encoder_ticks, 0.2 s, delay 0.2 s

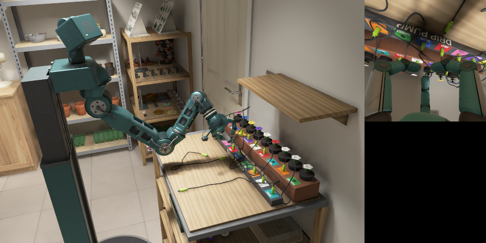R joints 5 41 106 -37 -112 -95, 631 -92 149, 61 5 -79, 14 98 17, 26, tips 0 -21 136, 19 11 136, -18 11 137. Torso joints 595. Base. Camera 115 -1185 808, 23 87 -43, 96 -28 -5
2101,2512,3254,1629,779,965,26,0,-21,136,19,11,136,-18,11,137,595,0,0,2048

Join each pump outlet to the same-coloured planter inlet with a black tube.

2035,2559,3045,1566,773,793,26,0,-22,136,19,11,136,-18,11,136,595,0,0,2048
